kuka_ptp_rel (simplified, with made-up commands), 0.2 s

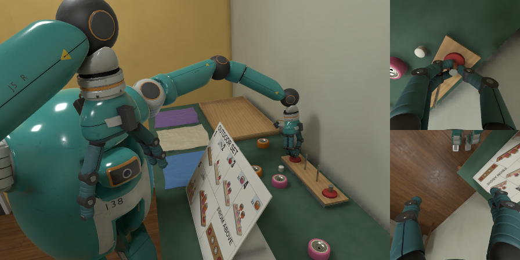R joints 107 59 -49 108 119 -114 -7, 347 -133 412, 0 1 -100, 0 100 1, 126, tips 0 -75 146, 12 74 147, -12 74 147. L joints 55 95 -80 67 -58 53 50, 395 659 54, 18 -5 -98, 26 97 0, 6, tips 0 12 146, 12 -11 146, -12 -11 146. Torso joints 481. Base. Camera 663 -354 667, -55 72 -43, 82 57 -9

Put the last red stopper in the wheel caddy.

L: GRIP(10.3)
L: SET_thumb({thumb_x 0.0, thumb_y 2.8, thumb_z 0.4})
L: SET_index({index_x 0.0, index_y -4.3, index_z 0.2})
L: SET_middle({middle_x 0.0, middle_y -4.2, middle_z 0.1})
